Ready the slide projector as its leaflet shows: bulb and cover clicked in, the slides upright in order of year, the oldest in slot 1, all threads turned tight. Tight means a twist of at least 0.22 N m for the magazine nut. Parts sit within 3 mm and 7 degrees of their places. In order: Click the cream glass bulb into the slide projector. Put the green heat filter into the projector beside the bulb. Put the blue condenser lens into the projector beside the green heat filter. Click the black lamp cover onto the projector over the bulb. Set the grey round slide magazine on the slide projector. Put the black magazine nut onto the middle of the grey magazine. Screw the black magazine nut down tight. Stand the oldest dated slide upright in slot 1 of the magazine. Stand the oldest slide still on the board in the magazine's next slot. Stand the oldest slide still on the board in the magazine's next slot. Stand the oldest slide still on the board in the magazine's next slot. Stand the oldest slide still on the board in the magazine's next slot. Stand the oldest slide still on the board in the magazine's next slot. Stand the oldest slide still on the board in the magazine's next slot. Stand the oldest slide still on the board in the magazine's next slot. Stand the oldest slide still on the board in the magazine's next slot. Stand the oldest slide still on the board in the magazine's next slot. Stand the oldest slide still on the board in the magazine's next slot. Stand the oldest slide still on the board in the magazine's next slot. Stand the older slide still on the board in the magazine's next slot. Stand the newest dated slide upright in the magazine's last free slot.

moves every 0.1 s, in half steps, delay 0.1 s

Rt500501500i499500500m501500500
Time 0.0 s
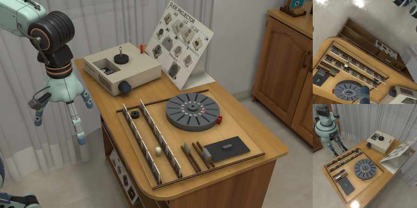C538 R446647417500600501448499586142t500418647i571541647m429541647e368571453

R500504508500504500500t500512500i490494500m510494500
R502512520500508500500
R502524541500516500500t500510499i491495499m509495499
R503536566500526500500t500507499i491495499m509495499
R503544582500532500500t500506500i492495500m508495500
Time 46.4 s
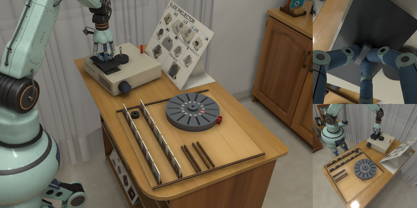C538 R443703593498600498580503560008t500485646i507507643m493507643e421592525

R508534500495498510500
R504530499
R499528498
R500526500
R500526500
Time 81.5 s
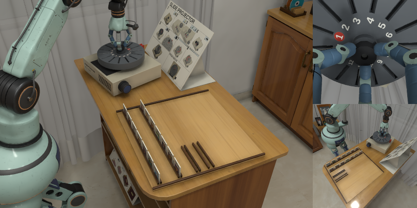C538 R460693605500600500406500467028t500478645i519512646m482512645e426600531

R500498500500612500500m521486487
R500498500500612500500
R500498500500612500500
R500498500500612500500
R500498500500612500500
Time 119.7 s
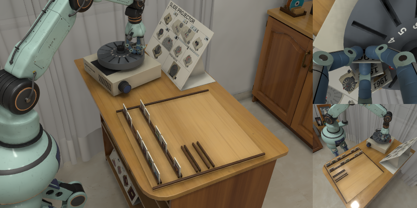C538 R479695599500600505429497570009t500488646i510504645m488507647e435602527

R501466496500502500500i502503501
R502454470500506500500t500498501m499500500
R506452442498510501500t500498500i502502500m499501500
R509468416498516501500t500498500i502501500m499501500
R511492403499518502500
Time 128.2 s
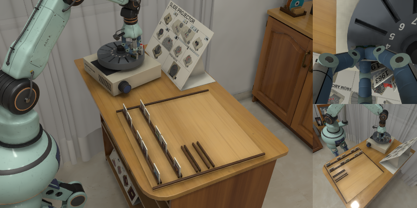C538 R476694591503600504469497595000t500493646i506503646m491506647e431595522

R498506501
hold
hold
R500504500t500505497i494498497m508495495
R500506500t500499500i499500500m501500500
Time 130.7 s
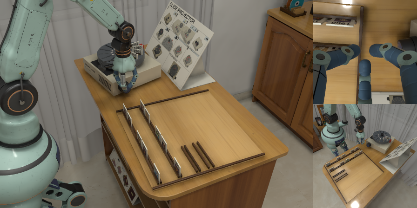C538 R470704530500600500511500599016t500484647i514508647m486508647e424577493

R497538447498510501500
R498530471498506501500
R499518490
hold
hold
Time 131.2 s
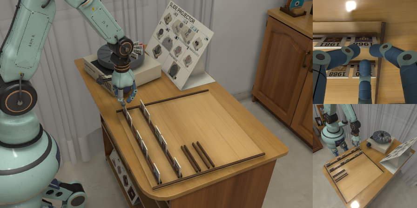C538 R470710522500600499516501599016t500484647i514508647m486508647e427578492

hold
R499514498500498500500
R497530497t500505500i495498500m504497500
R499534496
R499528498t500505500i495498500m504497500
R500518500t500505500i495497500m505497500
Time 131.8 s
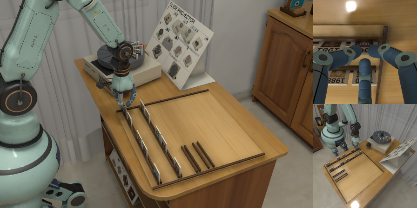C538 R470716522500600499515501599009t500488647i510506647m489506647e431581495

R500508500t500505500i495497500m501500500
Rt500505500i500500499
R500498500t500502499i497498498m504498498
R500486500t500505496i492495495m510494495
R500468500t500509494i487492492m515491491
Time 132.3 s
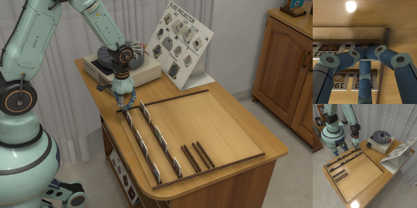C538 R470717522500600499515501599003t500492647i508504647m490506647e430581495

R500438500t500511494i486493492m515491491
R499416504
R499416532502500499500t500510495i487493492
R497430561504498501500
R497448582506498500500m515491491
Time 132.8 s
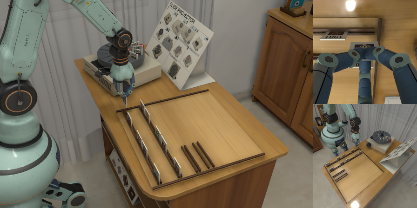C538 R469699526500600501515499599000t500493646i506503646m491505647e419574489

R498458594506498500500
R497468599506498500500
R496474599506498500500m514491491
R496474599508500500500
R496474599508500500500
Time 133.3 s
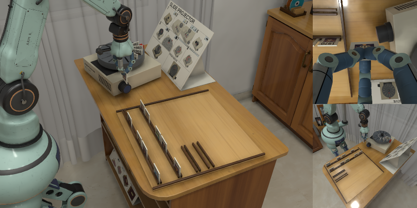C538 R468689552501600505513495599000t500493646i506502646m491505647e420577496

R497476599508498498500
R497480599508498498500
R497484599508498500500
R498492592506498500500
R497506568
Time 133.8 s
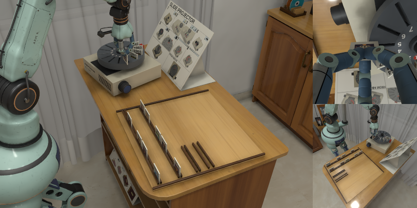C538 R467683579501599511512489599000t500493646i506502646m491505647e424583508

R499514538504500499500
R500510515
hold
hold
hold
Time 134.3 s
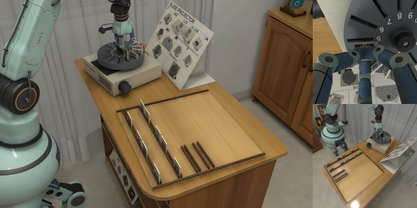C538 R467685586502599513512487598000t500493646i506502646m491505647e425585511

R505508496502502501500
R508516493503504503500
R508518491501504504500
R504516493498502501500
R500518500493500496500
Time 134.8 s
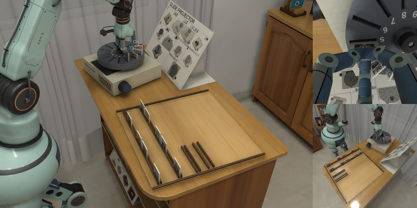C538 R468688585500599514514486598000t500493646i506502646m491505647e426586512

R498524507488500493500
R496530509486500494500
R496530509488500495500
R497518505493500496500
R499506502
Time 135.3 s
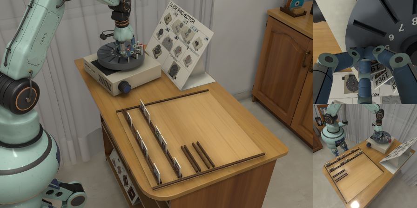C538 R468695586505600504514495599000t500493646i506502646m491505647e427590518

Rt500511494m513492492
hold
Rt500507496i490495494m510494494
R500506500t500502499i497498498m504498498
Rt500499500i501501500m499500500
Rt500497500i503502500m497502500
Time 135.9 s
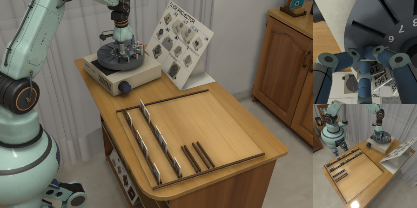C538 R468695586506600503514496599001t500492646i507502646m490505647e427590518

Rt500495500i504503500m496502500
R500498500t500494500i505504500m496503499
R499492498m498502500
R500478500m500501500
R501466496i501501501
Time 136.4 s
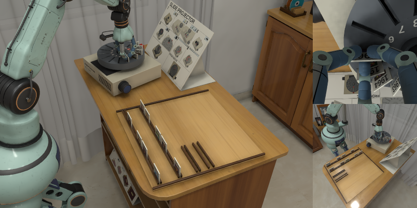C538 R468694586506600503514496599014t500485646i512506646m486508646e426589517

R506452477
R516450456499500502500t500499500i501501500m499500500
R524482431i501501500m499500500
R529518414497502503500
R533536405497502503500
